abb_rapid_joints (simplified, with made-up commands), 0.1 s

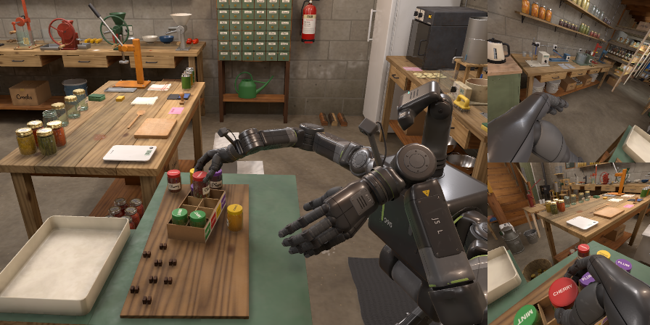R joints 37 84 -23 112 43 -78 119, 497 -525 199, 64 11 -76, 16 -99 0, 48, tips 15 15 124, 24 79 125, 6 78 125, -10 42 56, -22 42 51. L joints 96 41 -37 119 54 -109 113, 482 170 446, 57 -57 -59, -73 -68 -5, 96, tips 15 12 123, 21 -106 124, 4 -106 125, -13 -107 122, -28 -104 102. Torso joints 262. Base. Camera 789 739 871, -30 -85 -43, -94 33 0
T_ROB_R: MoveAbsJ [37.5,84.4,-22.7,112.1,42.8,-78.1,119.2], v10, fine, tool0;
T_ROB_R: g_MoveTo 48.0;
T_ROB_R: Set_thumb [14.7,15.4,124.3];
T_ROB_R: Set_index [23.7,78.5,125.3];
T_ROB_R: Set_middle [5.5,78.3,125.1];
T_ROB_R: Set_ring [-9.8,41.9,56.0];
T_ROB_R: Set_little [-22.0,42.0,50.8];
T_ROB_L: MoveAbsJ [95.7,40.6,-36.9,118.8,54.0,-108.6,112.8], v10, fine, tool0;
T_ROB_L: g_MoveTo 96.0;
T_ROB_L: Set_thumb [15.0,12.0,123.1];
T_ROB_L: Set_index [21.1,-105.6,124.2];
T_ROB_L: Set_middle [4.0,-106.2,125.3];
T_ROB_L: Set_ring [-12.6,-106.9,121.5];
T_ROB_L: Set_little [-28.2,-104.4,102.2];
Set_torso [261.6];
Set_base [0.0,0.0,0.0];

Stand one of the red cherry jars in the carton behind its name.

T_ROB_R: MoveAbsJ [49.7,69.1,-26.7,103.9,31.6,-89.3,114.1], v800, fine, tool0;
T_ROB_R: g_MoveTo 33.2;
T_ROB_R: Set_thumb [17.2,44.3,117.2];
T_ROB_R: Set_index [22.6,64.2,123.0];
T_ROB_R: Set_middle [5.4,63.0,121.1];
T_ROB_R: Set_ring [-9.9,42.1,55.9];
T_ROB_R: Set_little [-21.7,42.1,50.6];
T_ROB_L: MoveAbsJ [95.6,40.7,-36.8,118.9,54.0,-108.6,112.8], v10, fine, tool0;
Set_base [-0.2,0.0,0.0];
